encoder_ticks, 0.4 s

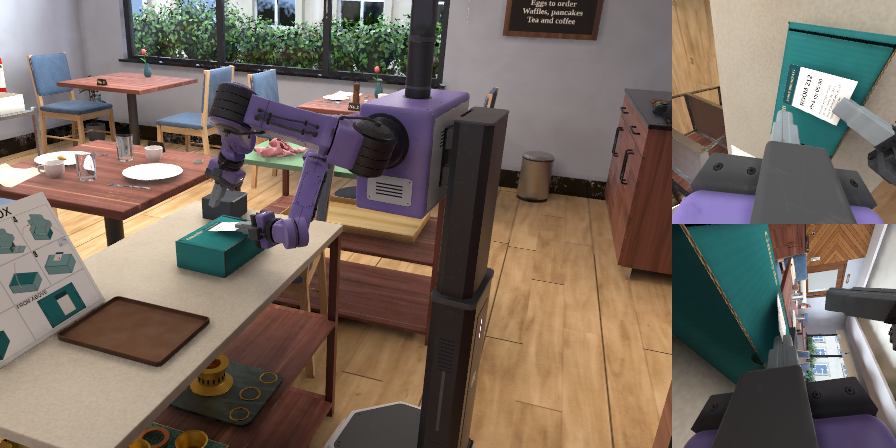R joints 78 -15 49 78 -119 -126 84, 519 63 100, 96 -23 -18, 19 1 98, 0. L joints 108 24 57 95 -82 -66 6, 588 90 171, 41 2 -91, -91 -5 -41, 0. Torso joints 791. Base. Camera -380 1367 722, 39 -85 -36, -90 -43 3
2932,1880,2611,2940,695,619,3006,0,3281,2325,2698,3129,1117,1292,2118,0,791,0,0,2048

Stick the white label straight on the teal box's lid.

2931,1879,2609,2938,695,620,3006,0,3187,2241,2688,3019,1057,1345,2123,0,792,0,0,2048
